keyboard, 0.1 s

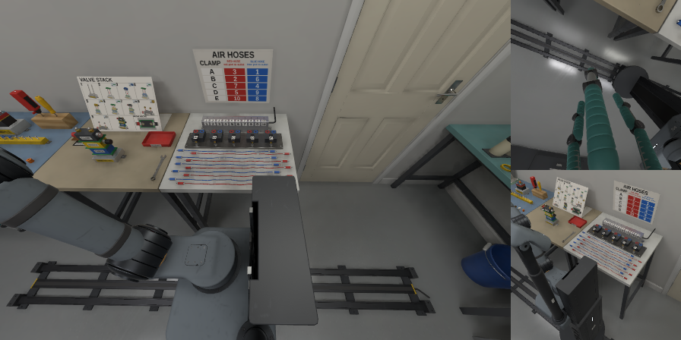R -628 499 213, -5 100 4, 43 -2 90, 77. Base. Head -89 52. Camera 1542, 0 79 62, 100 0 0

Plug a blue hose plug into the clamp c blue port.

> d3 w16 i1 e7 j1 x35
